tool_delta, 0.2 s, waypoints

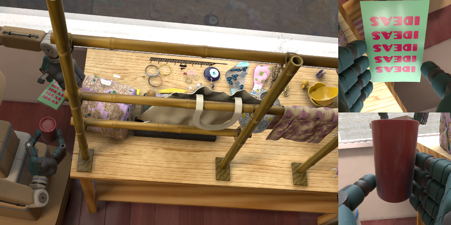R -328 1724 688, 6 -2 100, 99 8 -6, 60, tips 0 -44 180, 43 42 183, 14 42 183, -14 42 183, -43 42 183. L -280 1607 884, 2 100 -9, -88 6 47, 92, tips 0 61 180, 43 -56 184, 14 -56 184, -14 -56 184, -43 -56 184. Camera 2448, 10 90 43, 99 -11 0

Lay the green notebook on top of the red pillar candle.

R501500500500500500485t500523495i500488498m500488498r500488498l500488498 L551491494505512487485t500491500i500504500m500504500r500504500l500504500
